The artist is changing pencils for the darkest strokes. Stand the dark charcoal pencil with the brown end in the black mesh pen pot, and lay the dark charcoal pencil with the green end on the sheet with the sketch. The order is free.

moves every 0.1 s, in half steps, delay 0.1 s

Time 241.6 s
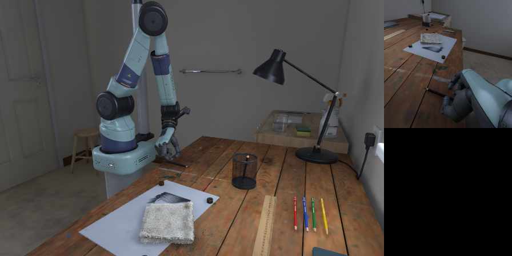C514 R482593482537590476444501417008t517530606i518563608m506544574r490540566l478539560e466460485

hold
hold
R500506500
R500510500500498500500
R500514500
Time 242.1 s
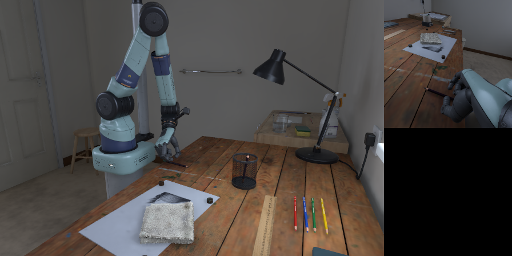C514 R482593482537590476444501417008t517530606i518563608m506544574r490540566l478539560e467460485

R500516500
R500516500
R500516500
R502514501
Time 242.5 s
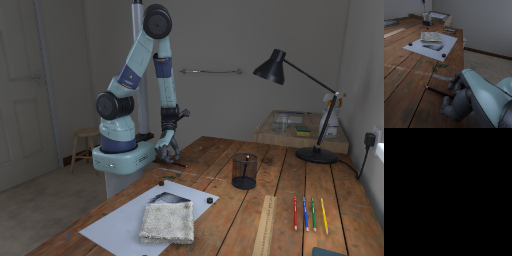C514 R482596482537590476445501417008t517530606i518563608m506544574r490540566l478539560e470462485

R500512500
R500512500
R500512500
R500512500
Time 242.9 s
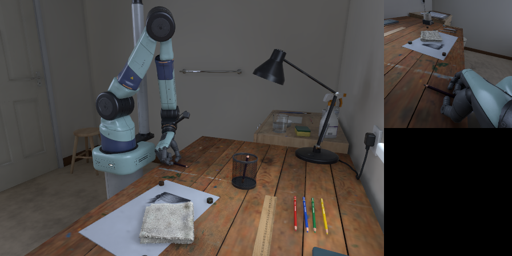C514 R482598483537590476445501417008t517530606i518563608m506544574r490540566l478539560e473465484

R500510500
R500510500
R500500500i499500500
hold
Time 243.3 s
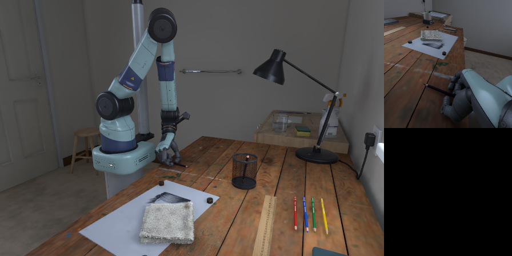C514 R482598482537590476445500417008t518530606i518563607m506544574r490540566l478539560e474466484

Rt499500501i499501501
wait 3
Rt500505500i501495500
hold
hold
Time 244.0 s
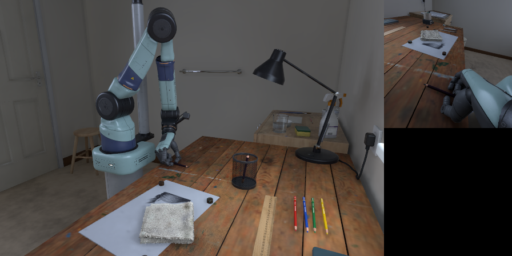C514 R482598482537590476445501417007t518532606i518563608m506544574r490540566l478539560e474465484

Ri500495500
Ri500495500
Rt499498500i500495500
Rt500496500i501495500
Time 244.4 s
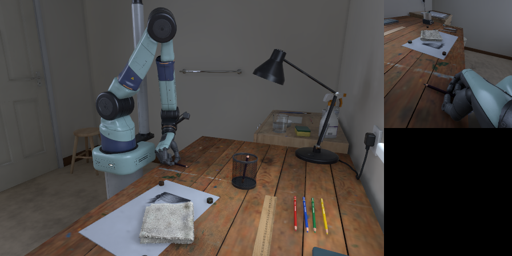C514 R482598483537590476445501417000t518536606i519556608m507544574r490540566l478539560e474465484

Rt500501499i500499499
Rt500503499i500499499m500500498r500500498l501501498
Rm500500497r500500497
R500498500m500500497r500500497l501500497
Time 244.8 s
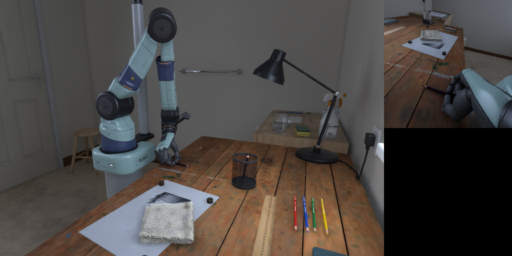C514 R482598482537590476445501417000t518535606i519553607m507544573r490540566l478539559e474466484

R500494500i500498499m500500497r500500497l500500498
R500488500t500502499m500500497l500500498
R500478500r500501498l500501498
R500468500t500503499m500500498
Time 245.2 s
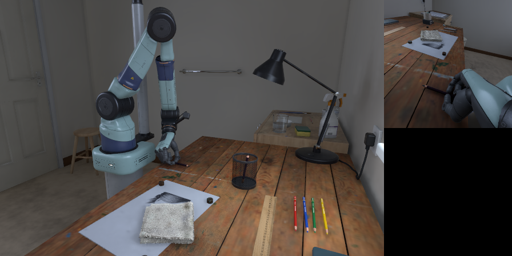C514 R482598483537590476445501417000t517535606i519553607m507544569r490540562l479539556e473465484

R500460500r500501498
R500462500i501497499
R500472500m500500499r499501499l500500499
hold
